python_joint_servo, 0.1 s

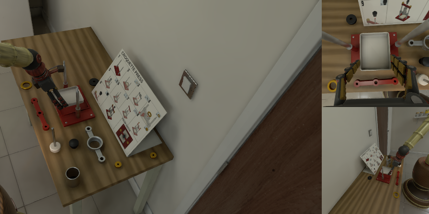R joints -34 4 32 99 -25 33 -118, 549 268 874, 34 -5 -94, -15 -99 -1, 99. Torso joints 82. Base. Camera 203 -582 1944, 52 40 -75, 77 -61 20
arm.servo_j([-0.586, 0.062, 0.556, 1.720, -0.434, 0.572, -2.065])
arm.gripper.move(0.099)
torso.move(0.082)
base.move(0.000, 0.000, 0.000)

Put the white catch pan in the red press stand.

arm.servo_j([-0.570, 0.112, 0.570, 1.683, -0.465, 0.538, -2.053])
arm.gripper.move(0.095)
